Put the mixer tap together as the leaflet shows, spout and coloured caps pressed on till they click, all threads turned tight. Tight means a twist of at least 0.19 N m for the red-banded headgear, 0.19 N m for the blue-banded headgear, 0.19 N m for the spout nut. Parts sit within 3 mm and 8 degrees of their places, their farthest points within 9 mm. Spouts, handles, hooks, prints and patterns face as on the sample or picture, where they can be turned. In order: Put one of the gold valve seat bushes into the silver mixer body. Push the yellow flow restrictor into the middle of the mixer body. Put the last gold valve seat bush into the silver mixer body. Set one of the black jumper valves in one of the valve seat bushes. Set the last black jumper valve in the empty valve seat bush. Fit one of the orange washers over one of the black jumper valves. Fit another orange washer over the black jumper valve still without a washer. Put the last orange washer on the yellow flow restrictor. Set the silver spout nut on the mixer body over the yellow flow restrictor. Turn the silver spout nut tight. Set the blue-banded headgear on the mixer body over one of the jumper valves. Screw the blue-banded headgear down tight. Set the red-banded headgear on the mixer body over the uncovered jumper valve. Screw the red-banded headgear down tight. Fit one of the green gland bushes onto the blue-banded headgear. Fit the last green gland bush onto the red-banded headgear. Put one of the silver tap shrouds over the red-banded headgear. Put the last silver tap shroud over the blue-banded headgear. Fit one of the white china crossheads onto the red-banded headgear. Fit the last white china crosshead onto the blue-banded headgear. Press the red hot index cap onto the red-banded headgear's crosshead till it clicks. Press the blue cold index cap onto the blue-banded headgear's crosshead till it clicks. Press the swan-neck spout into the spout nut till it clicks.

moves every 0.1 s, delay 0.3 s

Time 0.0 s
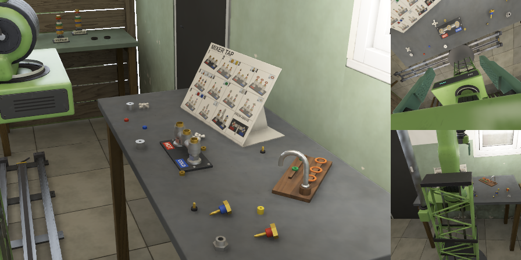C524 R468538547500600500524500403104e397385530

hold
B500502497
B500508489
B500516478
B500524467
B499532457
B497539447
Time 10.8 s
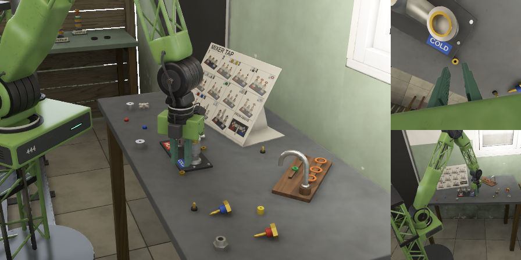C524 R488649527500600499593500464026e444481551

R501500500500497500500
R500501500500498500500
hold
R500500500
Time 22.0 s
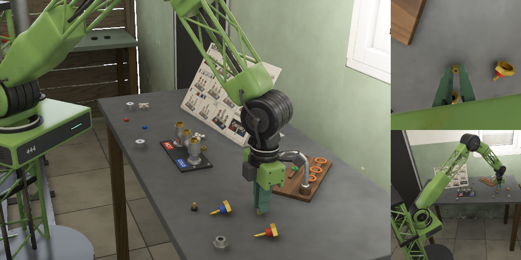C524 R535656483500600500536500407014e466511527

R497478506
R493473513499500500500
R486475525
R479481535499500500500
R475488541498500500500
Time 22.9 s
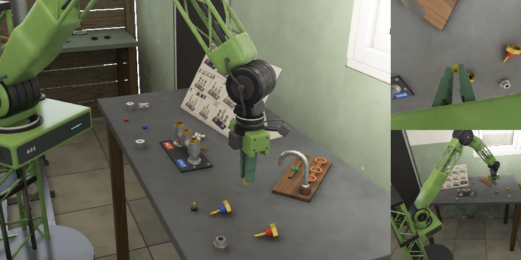C524 R527642498501600497536497407014e457495540

R474490545499500500500
R473490545499500500500
R473490546499500499500
R474490545499500499500
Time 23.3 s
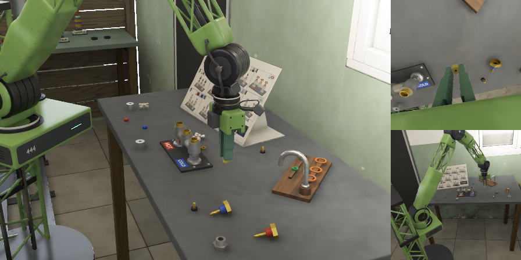C524 R515638517502600495536495407014e449485552

R474490545499500500500
R475491543499500500500
R476492540499500500500
R480495534499500500500
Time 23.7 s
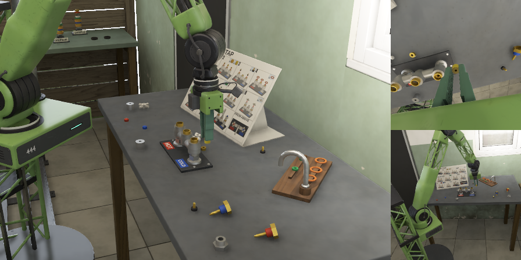C524 R504634536503600493536492407014e441475565

R485500526
R491506516
R495510508500500500500
R499509503
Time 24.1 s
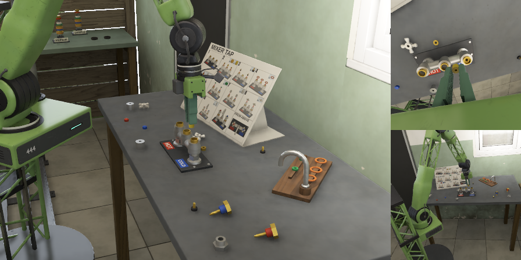C524 R494630553504599491536490407014e433469576

R500505501
R500502500
hold
hold
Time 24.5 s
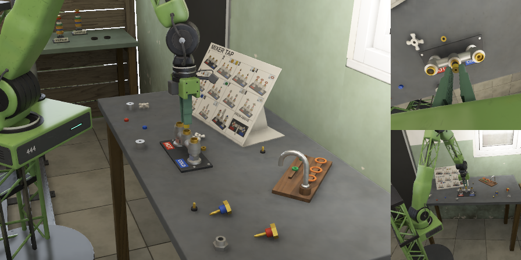C524 R491634558503599490536490407014e434469578

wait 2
R501501499
R501503499
R501504499
R500504500
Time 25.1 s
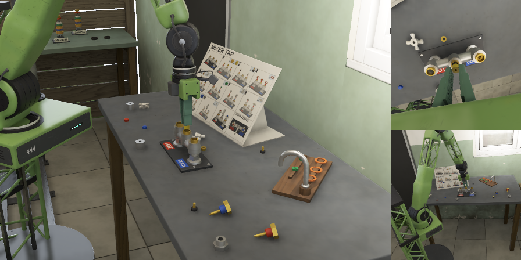C524 R491634558504599490536490407014e435470578

R499504501
hold
R500502501
R500502501
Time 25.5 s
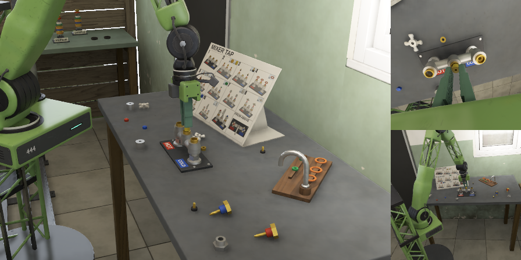C524 R491636558504599490536490407014e436470578

R500504501503500502500
R500505500506500503500
R500504499507500502500
R500501500506500501500
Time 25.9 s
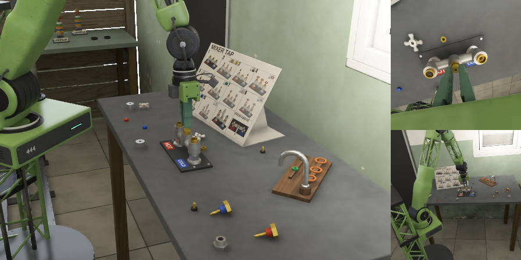C524 R491636558503599491536490407014e437471578

R500501500
hold
hold
hold
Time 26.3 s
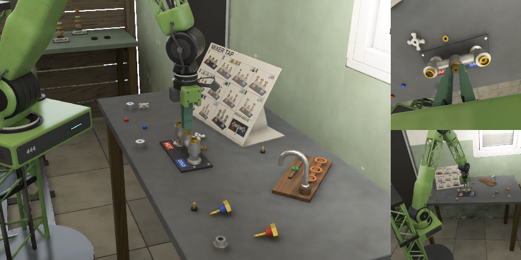C524 R491638558500600500536500407014e438472574

hold
R500500500500500500510
R500500500500500500506
hold
hold
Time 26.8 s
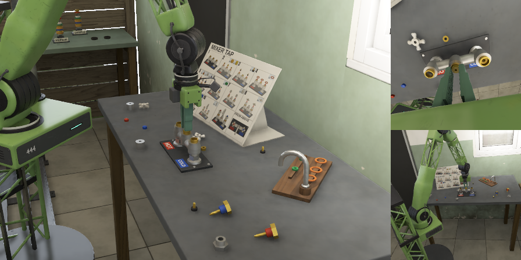C524 R491638558500600500536500407015e439472574

hold
R500499500
R500497500
R500497500
R500498500
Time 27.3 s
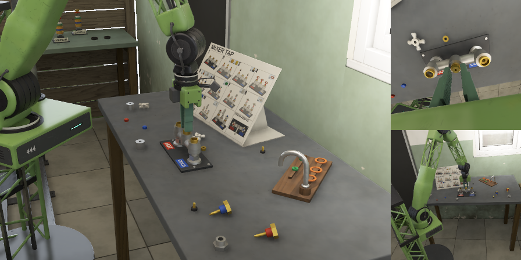C524 R491638558500600500536500407020e439472574

hold
R500499500500500500480
hold
hold
hold
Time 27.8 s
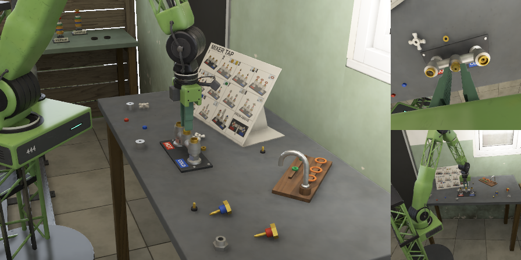C524 R491637558500600500536499407020e438472574

hold
hold
hold
hold
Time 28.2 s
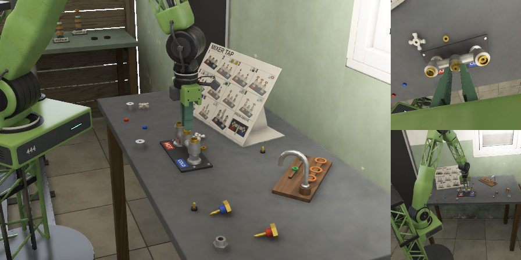C524 R491637558500600500536499407014e438472574

R500502500
R500505500
R500508500
R500509500
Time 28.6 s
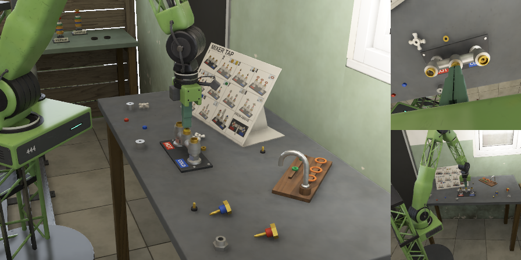C524 R491637558500600500536499407000e438472574

R500508500
R500507500
hold
hold
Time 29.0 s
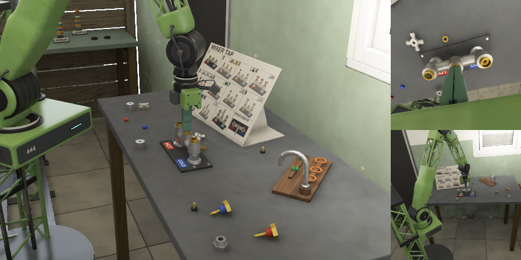C524 R491640558500600500536499407000e440473574

hold
hold
R500502500500500500514
R500498500
R500497500
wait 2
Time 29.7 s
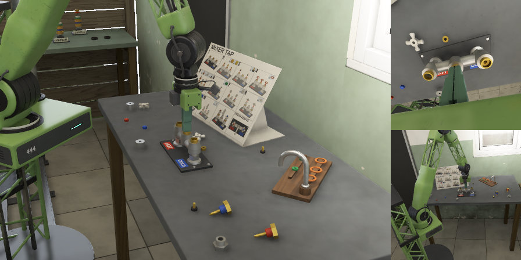C524 R491640558500600500536500407000e440473573

hold
hold
hold
R501495500
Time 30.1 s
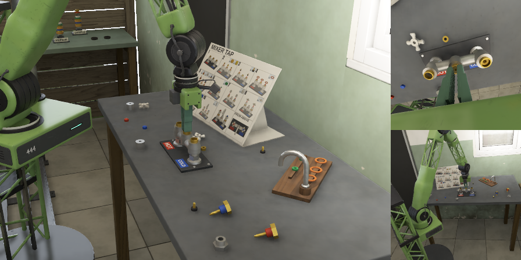C524 R491639558500600500536500407014e440473574

R502490501500500500512
R507490505
R514495509
R522506514
R526516516
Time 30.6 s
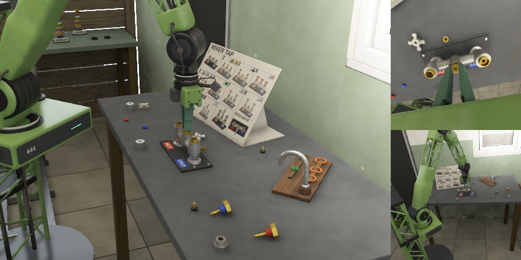C524 R491637558500600500536500407014e438472574

R523524514
R515526509
R507522505
R503517502
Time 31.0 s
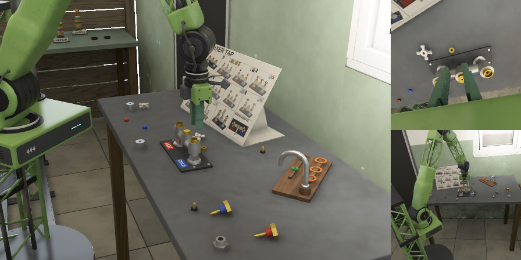C524 R500639564500600500536500407026e444475577

R501510500
R501506500
hold
hold
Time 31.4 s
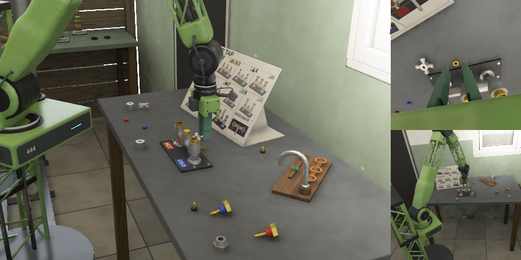C524 R504648566500600500536500407026e453481578

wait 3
R500506500
R500513500
R500516500
R500515501
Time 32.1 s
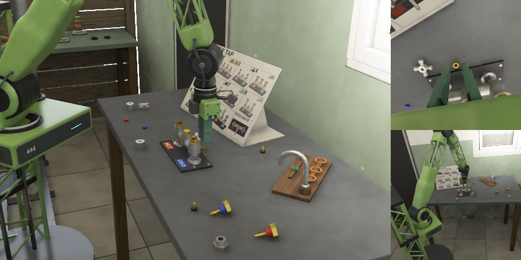C524 R504650566500600500536500407026e455482577

R500510501
R500506500
hold
R500501500
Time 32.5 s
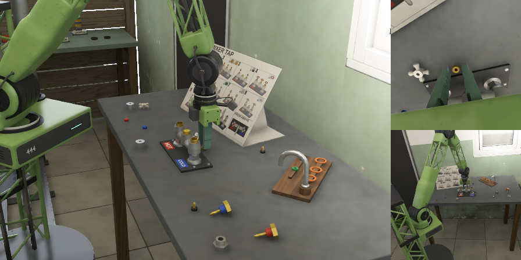C524 R504655567500600500536500407026e459486576

R500501500500500500483
hold
hold
hold
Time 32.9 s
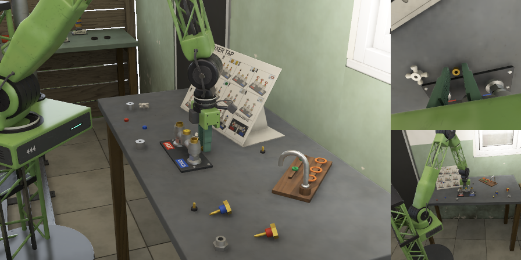C524 R504657567500600500536500407026e460487576

hold
R500500500500500500494
hold
hold
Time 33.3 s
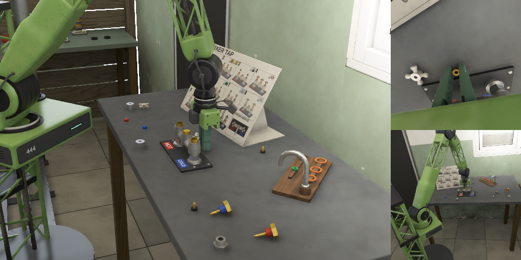C524 R504657567500600500536500407014e461487576

R500494500
R499486500
R498473501
R495463502499500500500
R486459505498500500500
R477463507496500499500
R471475509495500498500
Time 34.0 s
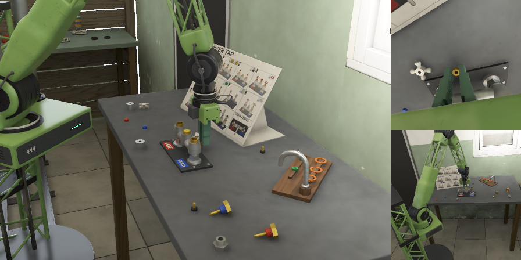C524 R504651567500600500536500407014e456483577

R470487510495500498500
R476497508
R483500506498500500500
R490501504
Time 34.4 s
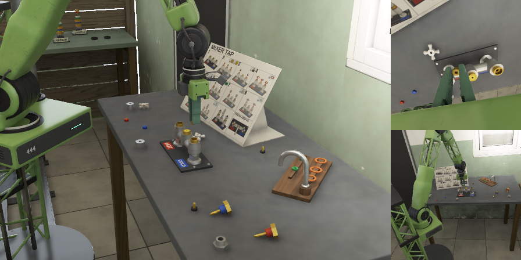C524 R497637569502600496536495407014e439472583

R495500502499500500500
R498500500
hold
hold
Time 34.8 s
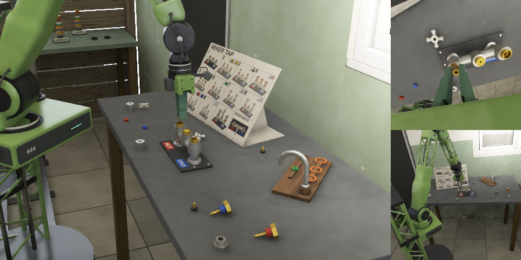C524 R487635572503600491536490407014e435469586

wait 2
R500503500
R500506499
R500507499
R500505500
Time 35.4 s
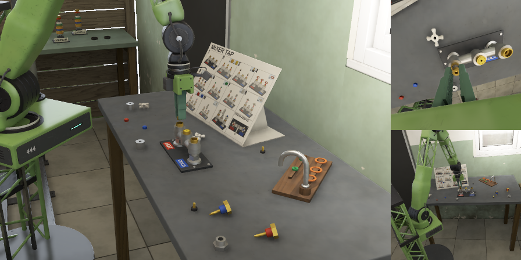C524 R487635572503600491536490407014e434468586

R500503501
R500502501
R500502501
hold
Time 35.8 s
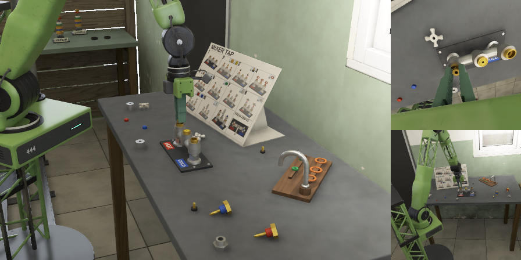C524 R486638572503600491536490407014e437470586

R499501500503500501500
R499500500506500502500
R500500500506500502500
R500500501505500502500
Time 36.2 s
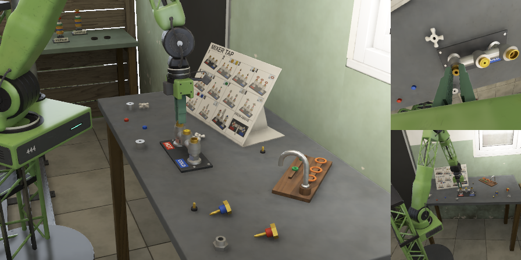C524 R486639572503600491536490407014e438470586

hold
hold
hold
R500500500501500500510
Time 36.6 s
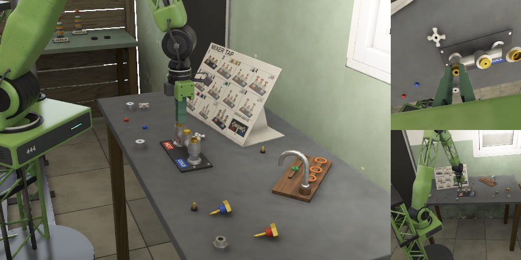C524 R486639573500600498536498407014e438471583

R500500500501500500507
hold
hold
hold
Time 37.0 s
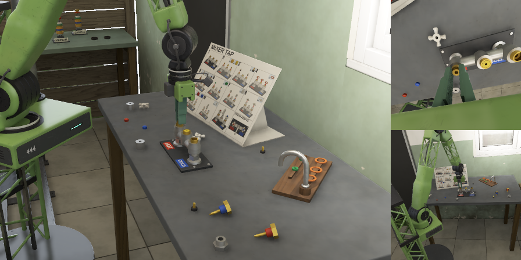C524 R486639573500600500536500407015e438471582

hold
R501494500
R502489500500499500497
R507489499500496499500
R515494497501493499500
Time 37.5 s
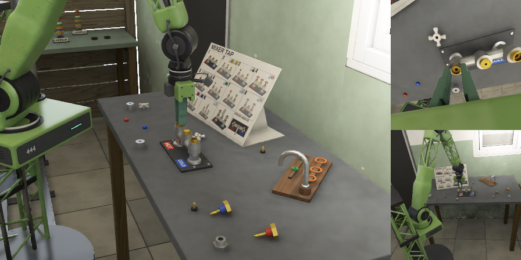C524 R486639573500600500536500407021e438471582

R525501496502488499500
R533506494502485498500
R537509494503483498500
R538508493503482497500
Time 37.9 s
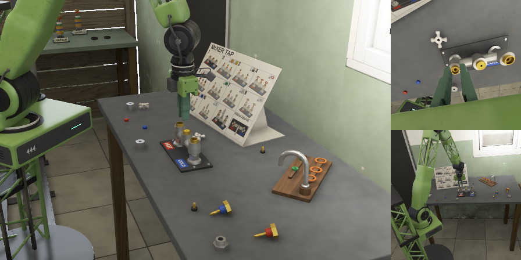C524 R490635572501600501541500409018e436470583

R539509493503482497500
R539509493503482497500
R539509494503481497500
R538508494503481497500
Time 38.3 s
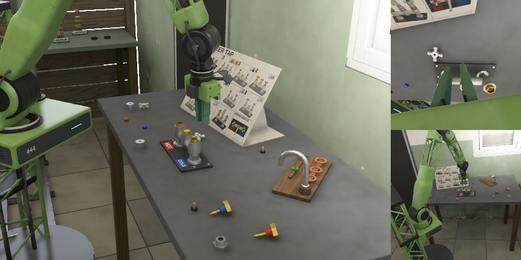C524 R505638570503600505562502421018e445475579

R538509494503482497500
R539509493503482497500
R538508493503482497500
R535508494503483497500
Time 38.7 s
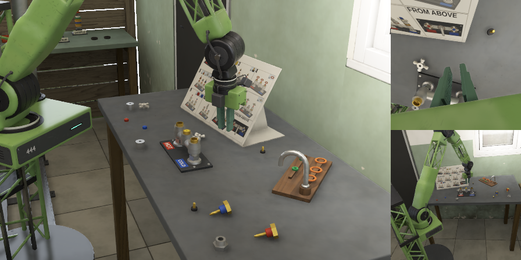C524 R521641567504599511581503442018e455483575

R530507495502486497500
R525506496502488498500
R518504497501491498500
R512503498501494498500
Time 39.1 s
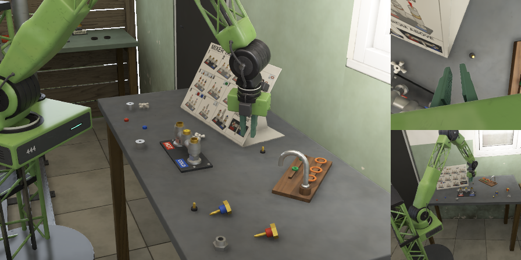C524 R537645564504599516594502465018e465492571

R507501499
R504501499500499500500
hold
hold
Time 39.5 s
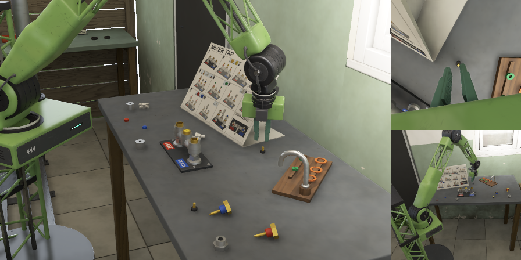C524 R546647563504598519598500479018e470497569

hold
hold
hold
R500504500
R500509500
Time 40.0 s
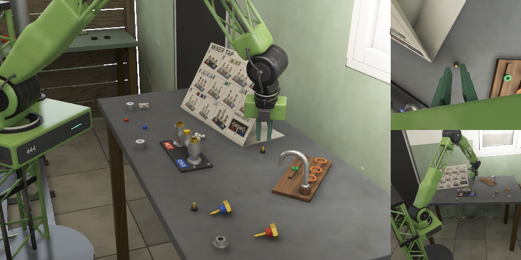C524 R547647563504598519598500480018e471497569

R500515501
R500516501
R500514500
R500510500
R500507500
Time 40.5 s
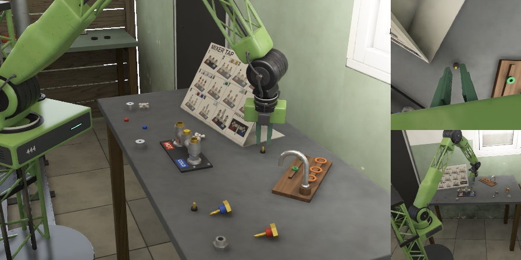C524 R547651563504598519598500480018e473499569

R500504500
hold
hold
R500500500500500500482
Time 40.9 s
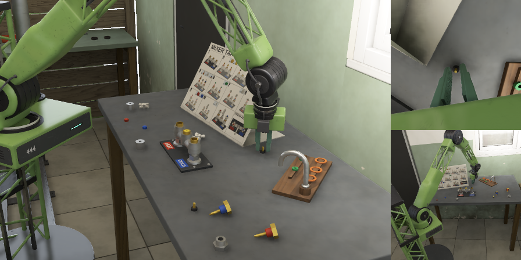C524 R547656563504598519598500479018e475502568

hold
hold
hold
hold
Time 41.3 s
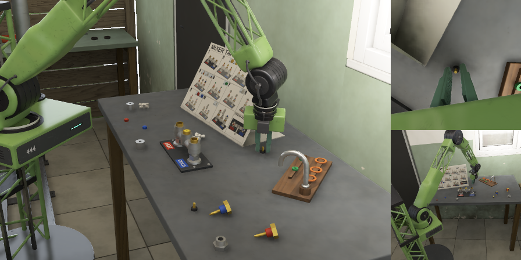C524 R547656563504598519598500479018e476502568

hold
hold
hold
R500494500
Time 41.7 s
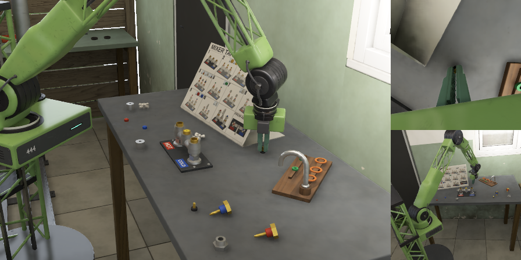C524 R547656563504598519598500479005e476502568

R498488500
R491483502
R482482503500500499500
R469482505500500498500
R458483507500500498500
R453483508500500498500
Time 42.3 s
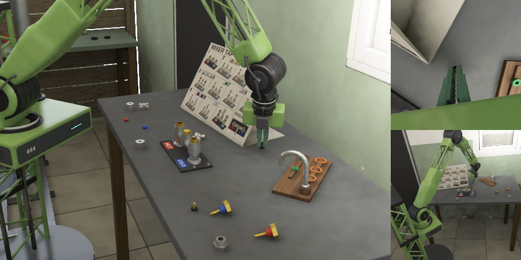C524 R545652563504598519598500480005e473499569

R452483509
R451483509499500499500
R451484508499499498500
R451483508
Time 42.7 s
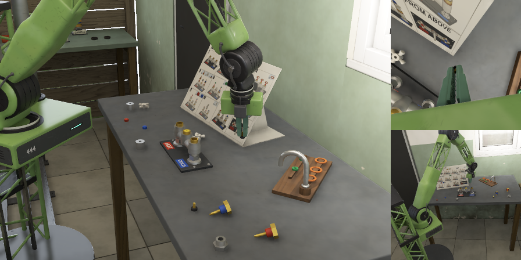C524 R529644566508598519598496479005e460487571

R453483508500500499500
R455484508500500498500
R458486507
R466492506500500499500
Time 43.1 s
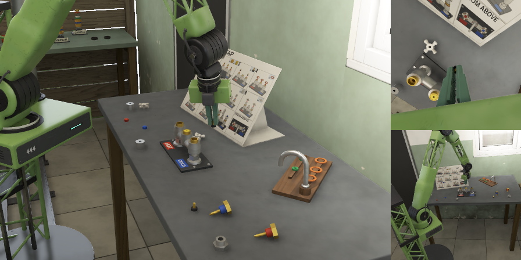C524 R508637569511598518598493480005e444476574

R474497504
R484504502
R492508501
R498509501
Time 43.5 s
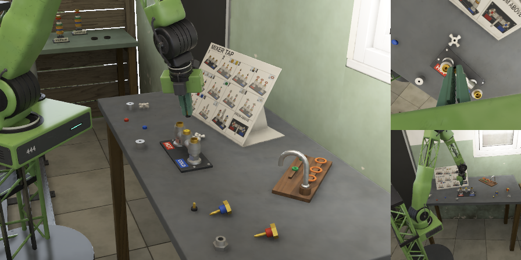C524 R491631572514598518597490480005e430467577

R499505501
hold
hold
hold
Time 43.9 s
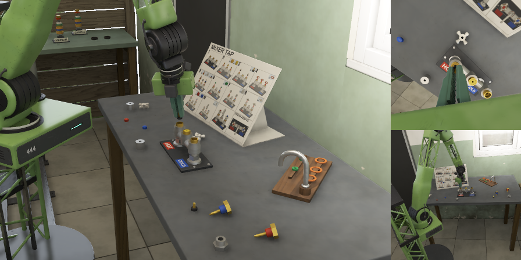C524 R486634573513598518597490480005e430468576

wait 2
R501503499
R501506499
R501507499
R500505500
R500503500
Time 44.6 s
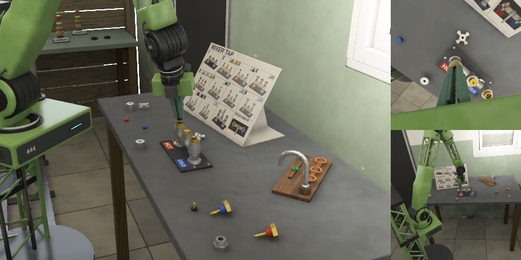C524 R486635573513598518597490480005e431468576

R499502500
R498501500
R499502501
R499503501500500503500
